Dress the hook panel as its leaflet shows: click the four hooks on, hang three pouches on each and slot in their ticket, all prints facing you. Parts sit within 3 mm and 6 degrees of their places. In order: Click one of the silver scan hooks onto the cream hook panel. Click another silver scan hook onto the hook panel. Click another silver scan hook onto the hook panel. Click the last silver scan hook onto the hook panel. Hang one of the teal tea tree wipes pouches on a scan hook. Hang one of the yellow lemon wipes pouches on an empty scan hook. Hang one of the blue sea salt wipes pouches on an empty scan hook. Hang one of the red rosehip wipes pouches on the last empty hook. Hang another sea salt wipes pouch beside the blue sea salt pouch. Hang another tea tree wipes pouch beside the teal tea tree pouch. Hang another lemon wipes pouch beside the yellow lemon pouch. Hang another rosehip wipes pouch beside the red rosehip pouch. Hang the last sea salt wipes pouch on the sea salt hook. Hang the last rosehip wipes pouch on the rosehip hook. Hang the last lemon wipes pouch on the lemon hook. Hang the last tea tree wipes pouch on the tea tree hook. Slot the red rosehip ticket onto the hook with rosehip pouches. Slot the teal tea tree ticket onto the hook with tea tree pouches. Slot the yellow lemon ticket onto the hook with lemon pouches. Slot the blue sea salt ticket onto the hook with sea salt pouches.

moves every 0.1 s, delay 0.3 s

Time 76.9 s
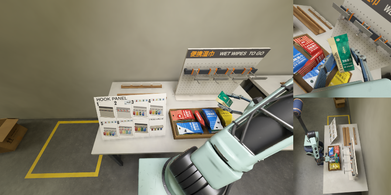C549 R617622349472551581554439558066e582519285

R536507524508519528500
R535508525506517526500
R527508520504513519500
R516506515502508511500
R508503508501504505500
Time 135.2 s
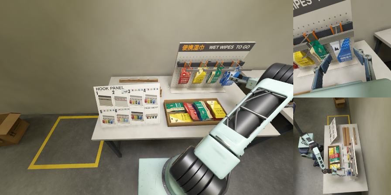C549 R666620400499543590600498502087e596547307

R479511473495476473500
R481509478495476474500
R482508484495476474500e491493504
R483507486495476474500
R484507488496476474500
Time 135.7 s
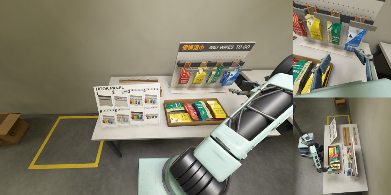C549 R656624381488553584584460537092e593539302

R485507489497475474500
R483507490497475475500
R482507490498475475500
R482507490498475475500
R480508490498474476500
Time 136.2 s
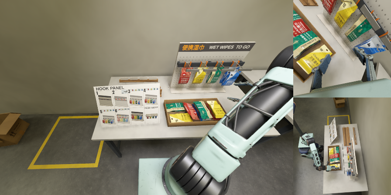C549 R647628374482567572531434568092e588534303

R479509490498474477500
R479509489498474477500
R478509488498473477500
R477510487498472478500
R476512486498472478500
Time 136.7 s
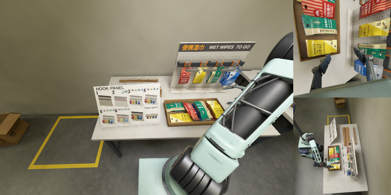C549 R636632368483577561465437570092e580527302

R475513486498471479500
R473513485498471480500
R473513485498471480500
R474514484498472482500
R476514485497474484500e489493497
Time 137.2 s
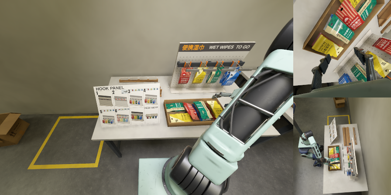C549 R623638361488585551414466538092e572519299

R481512489498480488500
R487508493499487492500
R494505496499494497500
R498502499499498499500
hold
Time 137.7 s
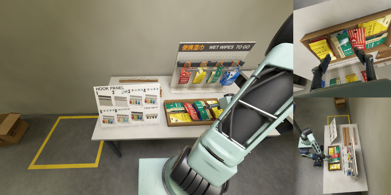C549 R610645354493590543400497491092e566514295

hold
R500500500500500501500
hold
hold
R500511507500500500503
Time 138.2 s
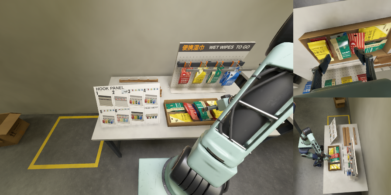C549 R608646353494591542401501485092e565514295

R499523513
R498530515
R498531514
R498526512
R498520509
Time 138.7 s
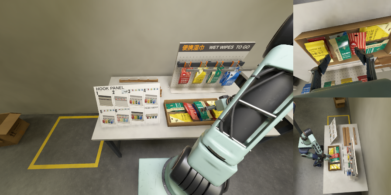C549 R608650355493591542401500485094e569517299

R499510505
R500503502
hold
R500500500500500500470
hold
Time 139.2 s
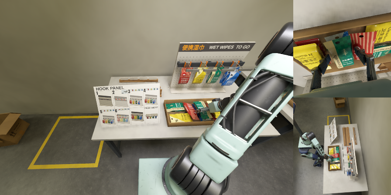C549 R607664361493591542401500485095e575525305

hold
hold
hold
hold
hold
